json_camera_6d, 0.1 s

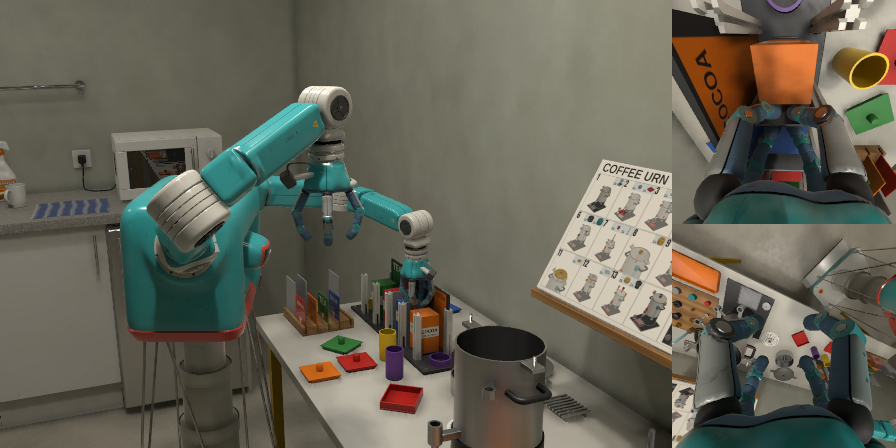R -13 16 1207, 3 97 24, 0 -24 97, 60, tips 0 -37 123, 36 0 123, 0 36 123, -36 0 123. L 215 207 1866, 5 96 28, -44 27 -86, 14, tips 0 13 122, 14 0 123, 0 -14 123, -14 0 123. Base. Camera 784, -2 -97 -24
{"right": {"position": [-0.013, 0.016, 1.207], "rotation": [-1.000, 0.025, 0.010, 0.004, -0.242, 0.970], "gripper": 0.060, "thumb": [0.000, -0.037, 0.123], "index": [0.036, 0.000, 0.123], "middle": [0.000, 0.036, 0.123], "ring": [-0.036, 0.000, 0.123]}, "left": {"position": [0.215, 0.207, 1.866], "rotation": [0.895, 0.078, -0.439, -0.442, 0.270, -0.855], "gripper": 0.014, "thumb": [0.000, 0.013, 0.122], "index": [0.014, 0.000, 0.123], "middle": [0.000, -0.014, 0.123], "ring": [-0.014, 0.000, 0.123]}, "base": [0.000, 0.000, 0.000]}

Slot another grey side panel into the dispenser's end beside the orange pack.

{"right": {"position": [-0.013, 0.016, 1.207], "rotation": [-1.000, 0.025, 0.010, 0.004, -0.242, 0.970], "gripper": 0.060, "thumb": [0.000, -0.037, 0.124], "index": [0.037, 0.000, 0.123], "middle": [0.000, 0.037, 0.123], "ring": [-0.036, 0.000, 0.123]}, "left": {"position": [0.215, 0.201, 1.865], "rotation": [0.895, 0.078, -0.439, -0.443, 0.270, -0.855], "gripper": 0.015, "thumb": [0.000, 0.014, 0.123], "index": [0.015, 0.000, 0.123], "middle": [0.000, -0.014, 0.122], "ring": [-0.014, 0.000, 0.123]}, "base": [0.000, 0.000, 0.000]}
